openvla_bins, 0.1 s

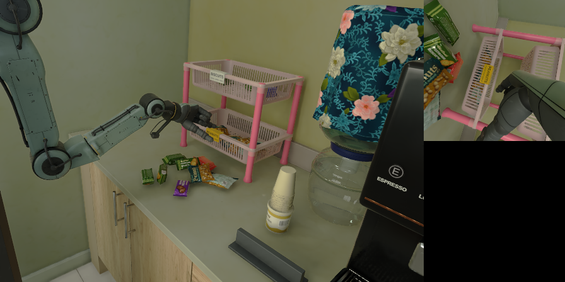R -3 -37 1152, 85 51 16, 9 -42 90, 80, tips 19 -13 147, 20 119 150, 8 53 90, -14 48 80. Base. Camera 632, 8 -91 -40

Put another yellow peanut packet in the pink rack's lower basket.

125 132 129 129 138 139 178 128 128 128 128 128 128 128 128 128 128 128 128 128 128 128
